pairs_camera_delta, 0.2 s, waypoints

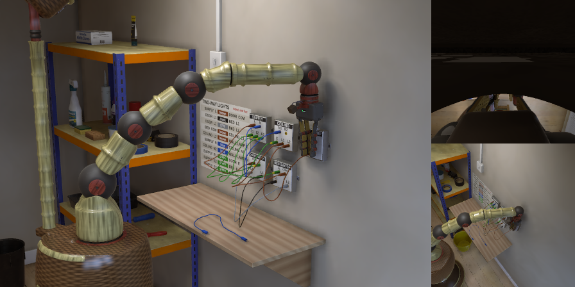R 335 27 2054, 5 96 27, 61 18 -77, 17. Base. Camera 854, 0 -97 -24

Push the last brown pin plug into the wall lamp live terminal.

position x=+0 y=+0 z=+0 rotation rx=-0.2 ry=+0.5 rz=+0.2 grip=+4 | base forward=+0 left=-1 turn_left=+0.0
